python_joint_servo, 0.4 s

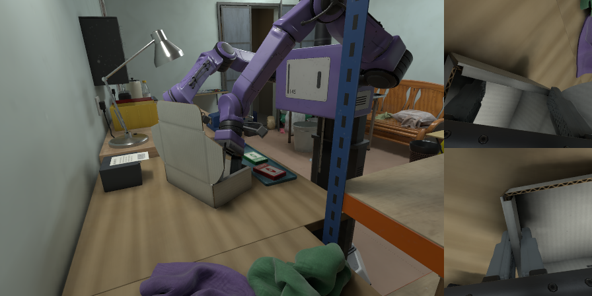R joints 107 0 42 56 -23 -77 44, 610 -53 41, 0 1 -100, -25 97 1, 14. L joints 131 -9 22 95 -57 -52 31, 576 150 55, 41 41 -82, 73 39 56, 85. Torso joints 728. Base. Camera 850 636 340, -45 -83 -33, -86 50 -6
right.servo_j([1.872, 0.006, 0.738, 0.976, -0.397, -1.345, 0.775])
right.gripper.move(0.014)
left.servo_j([2.292, -0.158, 0.381, 1.655, -0.989, -0.915, 0.545])
left.gripper.move(0.085)
torso.move(0.728)
base.move(0.000, 0.000, 0.000)

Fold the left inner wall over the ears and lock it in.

right.servo_j([1.882, 0.004, 0.730, 1.001, -0.409, -1.329, 0.786])
right.gripper.move(0.009)
left.servo_j([2.319, -0.133, 0.386, 1.660, -0.947, -0.962, 0.570])
left.gripper.move(0.090)
base.move(0.000, 0.000, -0.001)
